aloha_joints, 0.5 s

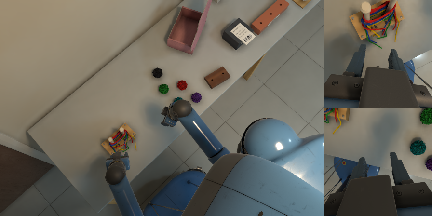R joints 4 -10 113 7 -89 -28, 427 -213 968, 26 11 -96, 41 -91 0, 50. L joints -18 -9 103 9 -68 -19, 449 59 934, 37 -28 -89, -59 -81 1, 50. Torso joints 845. Base. Camera 156 73 2366, 22 -21 -95, -69 -72 0
[-0.320, -0.151, 1.797, 0.160, -1.191, -0.331, 0.53, 0.077, -0.175, 1.979, 0.130, -1.553, -0.487, 0.53, 0.845, 0.000, 0.000, 0.000]

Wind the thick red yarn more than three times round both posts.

[-0.013, -0.191, 1.931, 0.177, -1.422, -0.491, 0.53, 0.077, -0.176, 1.980, 0.130, -1.553, -0.486, 0.53, 0.845, 0.000, 0.000, 0.000]
